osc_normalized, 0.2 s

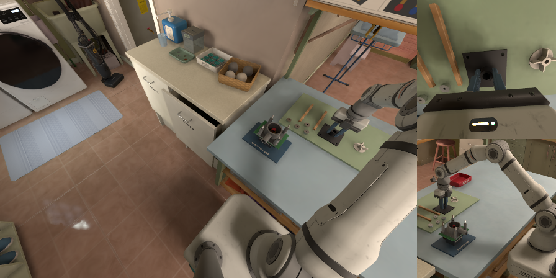R 683 45 32, 0 0 -100, -1 -100 0, 26. Base. Camera -27 198 626, 38 37 -85, 69 -72 0

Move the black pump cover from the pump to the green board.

[-0.002, 0.004, 0.001, 0.000, 0.000, 0.000, 0.29, 0.000, 0.000, 0.000]
